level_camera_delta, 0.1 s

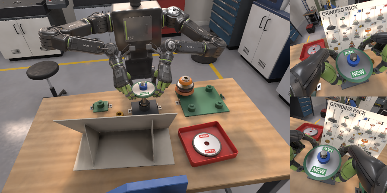R -84 585 714, 41 91 4, 1 4 -100, 73, tips 10 2 124, 22 91 125, 6 89 125, -10 40 64, -21 39 58. L 19 587 727, -44 89 -7, -21 -2 98, 73, tips 11 -3 124, 22 -92 125, 6 -90 125, -10 -41 64, -22 -40 58. Base. Camera 723, -3 66 75, 100 4 0

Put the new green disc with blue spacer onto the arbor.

R503535501500500499497t506502501i501498500m500500500r500500500l499500501 L497536500500501500498t504499500i502502500m500500500r500500500l500500500 B500500500
